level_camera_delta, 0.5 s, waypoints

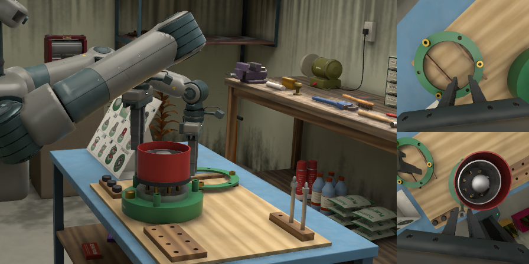R -159 454 1808, 0 100 0, -24 0 -97, 25. L 2 585 2012, 0 100 0, -14 0 -99, 33. Base. Camera 646, 1 22 98, 100 -4 0

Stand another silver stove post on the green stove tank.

R515422494500500500499 L500500500 B500500500
